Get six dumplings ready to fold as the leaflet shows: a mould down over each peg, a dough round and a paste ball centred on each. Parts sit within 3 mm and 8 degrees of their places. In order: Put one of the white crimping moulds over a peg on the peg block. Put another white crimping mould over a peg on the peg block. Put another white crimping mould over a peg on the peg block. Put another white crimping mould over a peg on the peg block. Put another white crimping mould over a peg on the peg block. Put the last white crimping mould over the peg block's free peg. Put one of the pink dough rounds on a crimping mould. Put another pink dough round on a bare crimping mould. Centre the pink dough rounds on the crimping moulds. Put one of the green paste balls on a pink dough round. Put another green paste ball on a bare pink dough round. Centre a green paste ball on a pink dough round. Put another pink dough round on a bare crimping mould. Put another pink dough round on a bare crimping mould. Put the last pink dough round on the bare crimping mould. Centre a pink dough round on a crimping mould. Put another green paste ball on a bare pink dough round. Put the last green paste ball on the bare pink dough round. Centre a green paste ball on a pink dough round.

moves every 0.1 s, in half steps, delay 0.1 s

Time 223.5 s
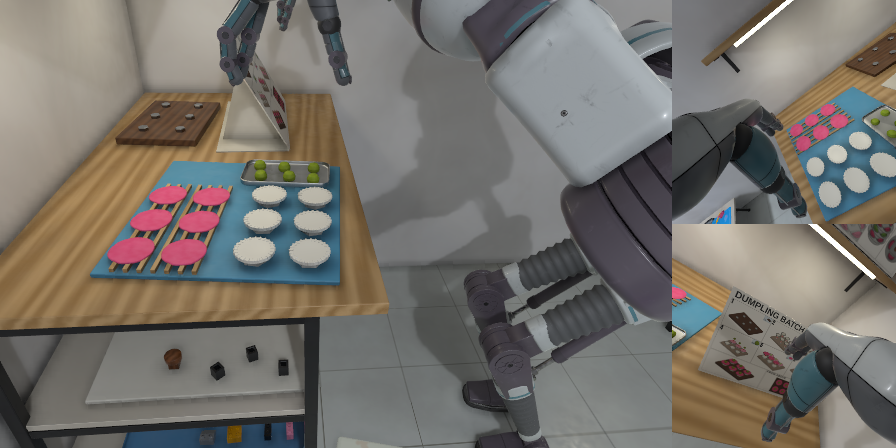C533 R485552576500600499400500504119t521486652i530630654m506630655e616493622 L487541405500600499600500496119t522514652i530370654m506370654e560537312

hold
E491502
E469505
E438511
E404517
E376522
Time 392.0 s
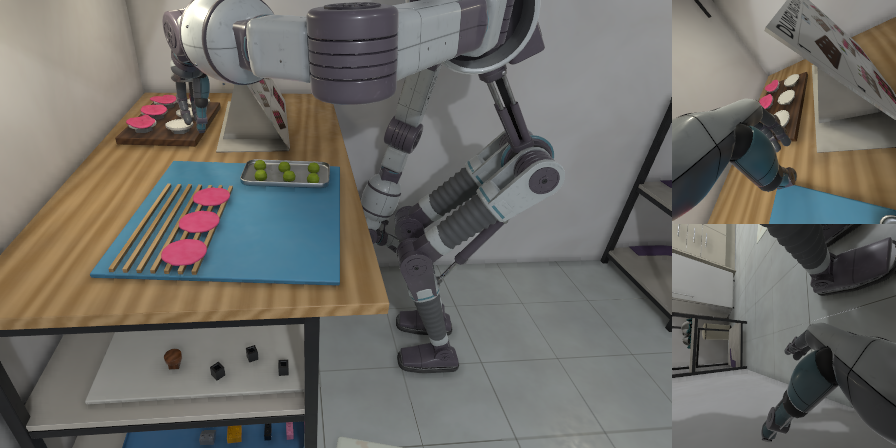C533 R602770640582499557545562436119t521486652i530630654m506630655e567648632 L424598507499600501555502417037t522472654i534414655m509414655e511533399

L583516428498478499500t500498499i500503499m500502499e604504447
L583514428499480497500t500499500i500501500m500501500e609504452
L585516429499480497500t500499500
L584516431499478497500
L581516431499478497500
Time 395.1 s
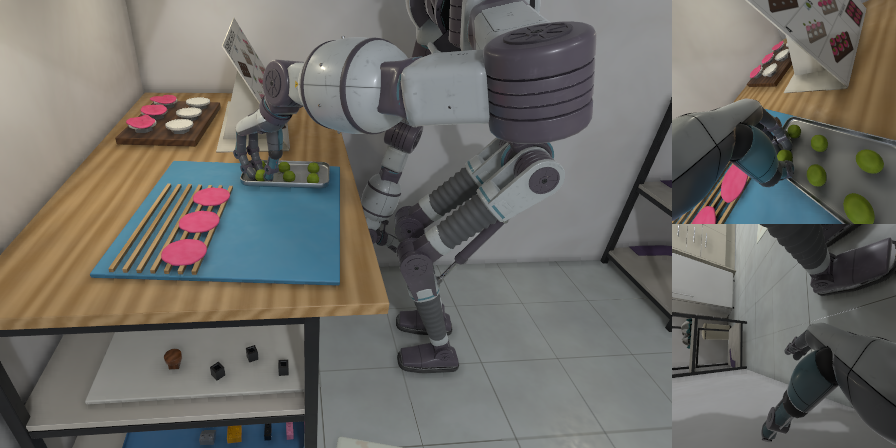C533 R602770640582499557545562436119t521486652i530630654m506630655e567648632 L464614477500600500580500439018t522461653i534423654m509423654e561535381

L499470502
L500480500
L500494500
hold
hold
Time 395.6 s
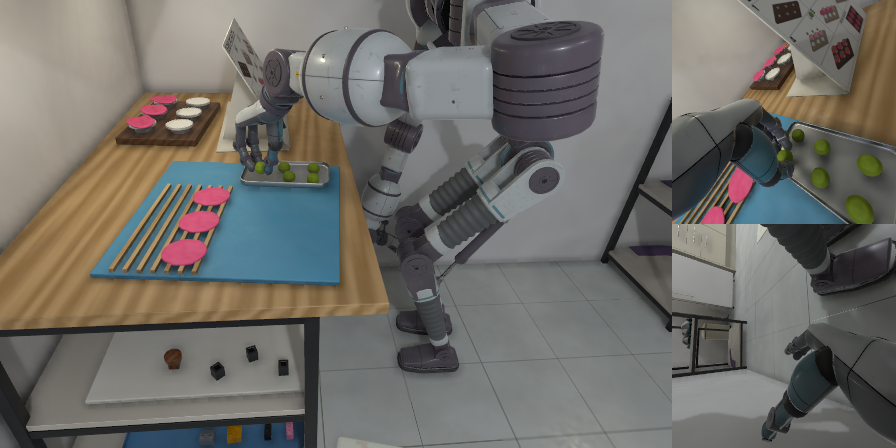C533 R602770640582499557545562436119t521486652i530630654m506630655e567648632 L464610477500600500579500439017t522461653i534423654m509423654e563534381

L495482504500502500500
L487468511500506500500
L463468527500512500500
L438478543500516500500
L419486557500516500500e387496525
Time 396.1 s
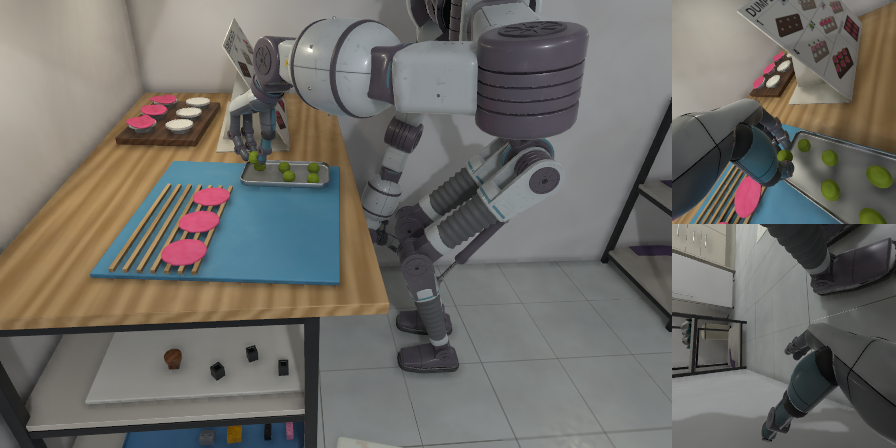C533 R602770640582500557544562436119t521486652i530630654m506630655e567648632 L459604481500600500576500435017t522461653i534424654m509424654e558534381

L410492564500516500500
L408490567500516500500
L411492566500516500500
L411494566502516501500e392496551
L411496566502516501500e400494553
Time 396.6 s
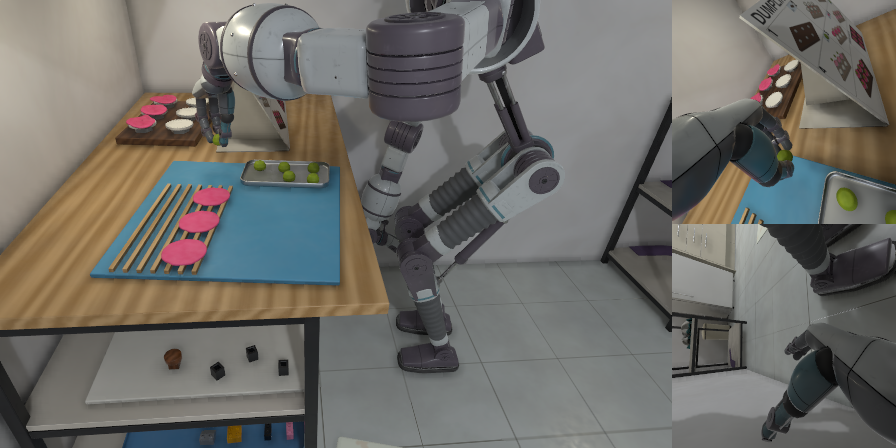C533 R602770640583500557544562436119t521486652i530630654m506630655e567648633 L435602498501600500565499424017t522461652i534424654m509424654e527534390

Re500500500 L409494565499516502500e402498559
L410496564499516502500e405502565
Re502502504 L410496564501516503500e410504568
L409494565501516503500e418506570
Re499500495 L411498566502516501500e418508578
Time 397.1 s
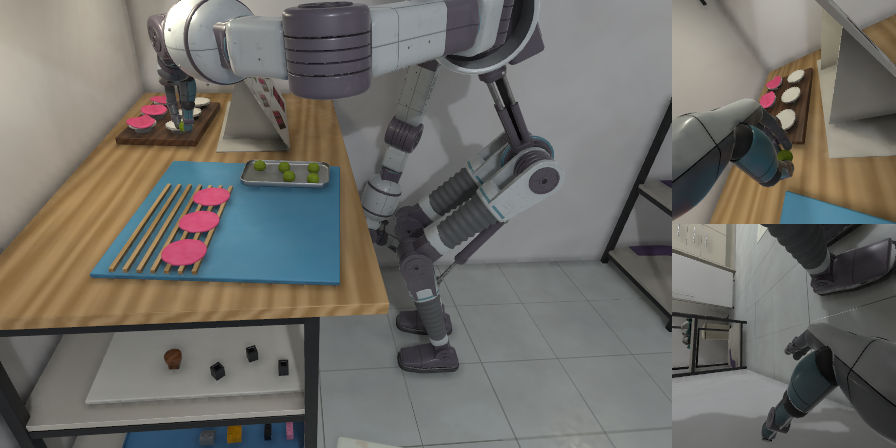C533 R602770640582500557544562436119t521486652i530630654m506630655e567648633 L410601515500600500552500415017t522461652i534424654m509424654e500533407

L412502565500514500500e424510581
L409500565499512502500e428512585
Re499500502 L409496565501510503500e432510590
L416502562e437510589
L421504556e447510585
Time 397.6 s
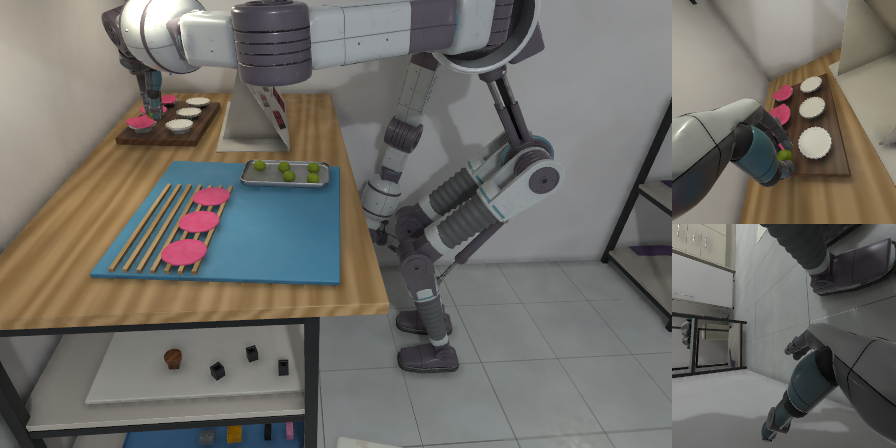C533 R602770640583500556544562436119t521486652i530630654m506630655e567648632 L388601531501600500542500409017t522461652i534424654m509424654e479536430

L437510545
L457516531
L479518513
L492510502
L499506497
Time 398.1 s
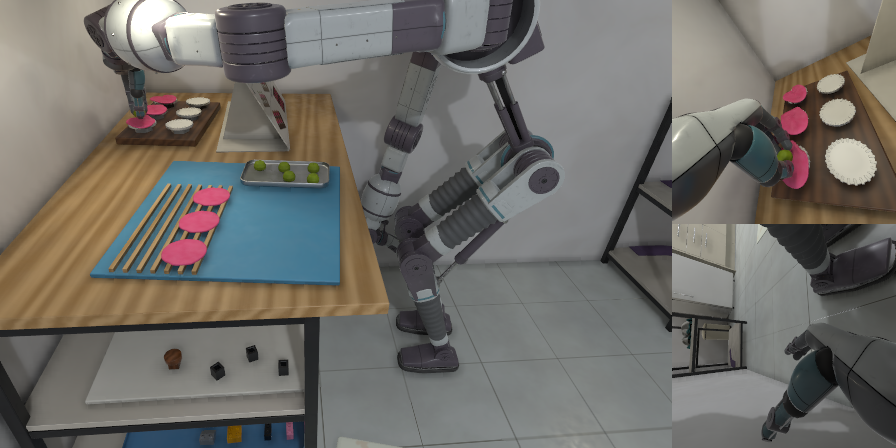C533 R602770640583499556544562436119t521486652i530630654m506630655e567648632 L374604541501600500542500409017t522461652i534424654m509424654e469539446

hold
hold
hold
L503508499
L504514500
L504514500
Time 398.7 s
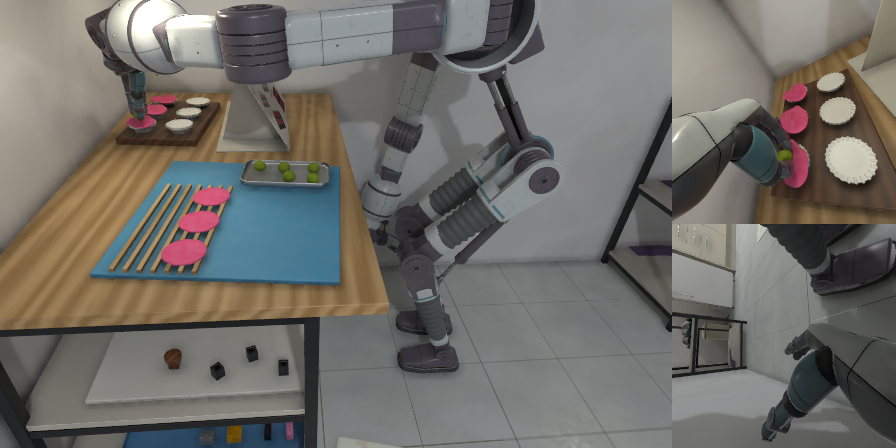C533 R602770640582499557545562436119t521486652i530630654m506630655e567648632 L374604541500600500542500409017t522461652i534424654m509424654e469540446

L500508500
L500504500t500501500i500499500m500499500
Lt500504501i500495501m500495501
Lt500507501i500493501m500493501
Lm500494500
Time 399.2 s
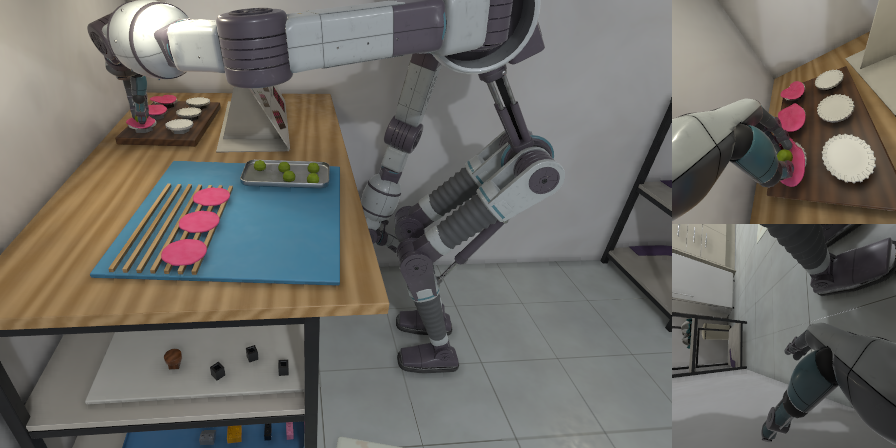C533 R602770640582499557545562436119t521486652i530630654m506630655e567648632 L374607541500600500542500409020t522462653i534422654m509422654e469541446

hold
hold
hold
L500498500
L500490500
